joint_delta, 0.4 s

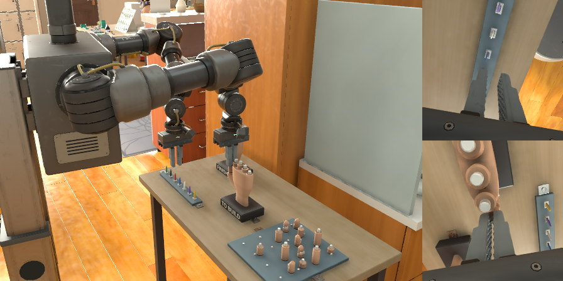R joints 97 -8 -117 77 -64 13 79, 522 24 150, 0 0 -100, -99 -14 0, 5. L joints 95 22 -124 126 -61 -14 107, 381 181 106, 0 0 -100, -99 -15 0, 15. Torso joints 790. Base. Camera -26 -1089 749, 36 85 -39, 92 -40 -1

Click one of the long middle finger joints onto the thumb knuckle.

R500500500500500499500519 B500500500
